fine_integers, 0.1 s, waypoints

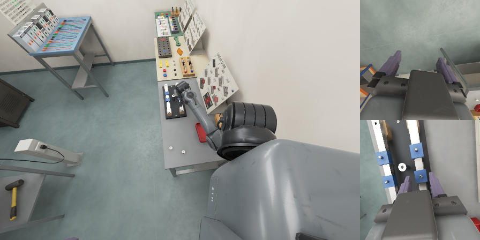R 312 -674 948, 16 -41 -90, -93 -36 0, 47. L 580 274 968, 0 0 -100, 0 -100 0, 94. Base. Head -77 60. Camera 175 -65 1673, 11 -49 -87, -98 -22 0
31166,-67438,94811,23343,-16067,5481,4733,57963,27413,96830,31410,0,7,9400,0,0,0,-13501,10504

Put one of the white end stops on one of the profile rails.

30932,-63310,95489,23387,-16063,5327,3833,57918,27499,96865,31416,-1,3,9400,48,20,1,-13486,10506
